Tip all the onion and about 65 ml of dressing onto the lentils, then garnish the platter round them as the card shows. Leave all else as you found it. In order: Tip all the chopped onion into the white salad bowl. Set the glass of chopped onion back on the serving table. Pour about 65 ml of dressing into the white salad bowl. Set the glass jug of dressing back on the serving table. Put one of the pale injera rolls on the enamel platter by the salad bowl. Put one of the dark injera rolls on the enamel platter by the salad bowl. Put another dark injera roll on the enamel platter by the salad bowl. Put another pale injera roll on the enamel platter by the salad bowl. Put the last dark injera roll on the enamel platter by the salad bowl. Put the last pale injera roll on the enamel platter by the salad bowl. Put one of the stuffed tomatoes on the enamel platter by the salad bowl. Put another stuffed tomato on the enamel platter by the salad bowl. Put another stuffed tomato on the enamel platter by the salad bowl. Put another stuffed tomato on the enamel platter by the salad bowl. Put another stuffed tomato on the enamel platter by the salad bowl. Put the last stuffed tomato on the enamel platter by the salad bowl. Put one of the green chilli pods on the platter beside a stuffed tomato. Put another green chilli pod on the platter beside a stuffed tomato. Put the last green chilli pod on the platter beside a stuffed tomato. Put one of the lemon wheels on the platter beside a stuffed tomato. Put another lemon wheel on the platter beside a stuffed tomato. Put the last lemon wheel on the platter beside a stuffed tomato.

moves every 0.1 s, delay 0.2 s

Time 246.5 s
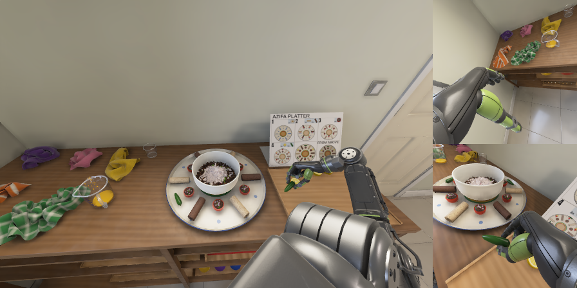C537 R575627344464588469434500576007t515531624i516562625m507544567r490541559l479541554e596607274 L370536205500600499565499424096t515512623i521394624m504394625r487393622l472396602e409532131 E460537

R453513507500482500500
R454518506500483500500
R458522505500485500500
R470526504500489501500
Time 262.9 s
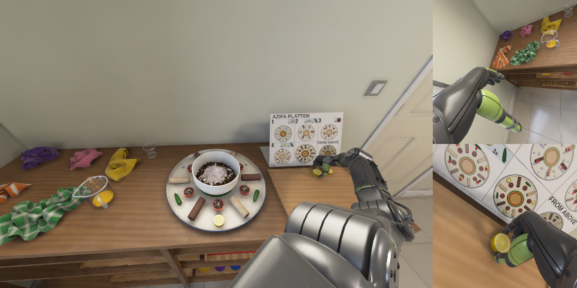C537 R634646379500600501495499600026t515516625i515573626m506543574r490540566l479539559e602593290 L370536205500600499565499424096t515512623i521394624m504394625r487393622l472396602e410532131 E460537

R494475501t500508499i500492499m500500497r500500497
R480470503499498500500t501508499m500500497r500500497l501501498
R466471506499497500500m500500497l500500498e506494491
R454480508500496500500m500500497r500500497l500500498
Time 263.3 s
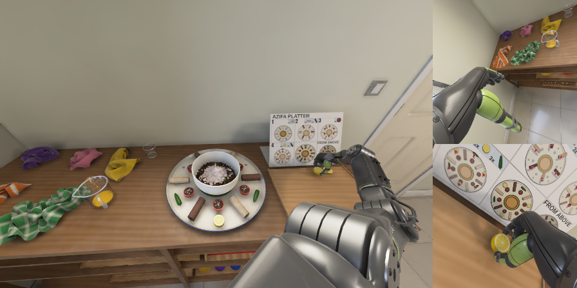C537 R633639380500600501494499600025t515517624i515571626m506543571r490540563l479539557e603591288 L370536205500600499565499424096t515512623i521394624m504394625r487393622l472396602e410532131 E460537

R446490509500496500500m500500497r500500497l500500498
R444494510500496501500
R444495510500496501500t500508499i501492498m500500497r500501498l500501498
R445497510500495500500
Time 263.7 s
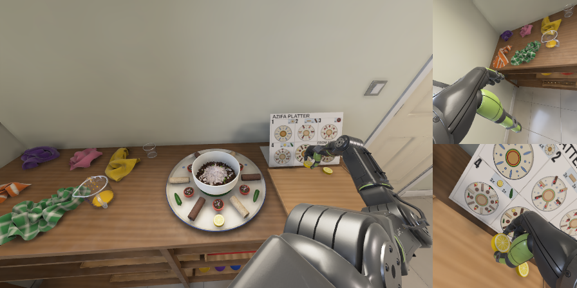C537 R610632384501600500488500599025t515517624i514571626m506543567r490540559l479540554e604592287 L370536205500600499565499424096t515512623i521394624m504394625r487393622l472396602e410532131 E460537

R445498510500495500500
R445498510500496501500m500501499r499501499l500501500
R445499510500496501500e496495515
R444500510500495500500
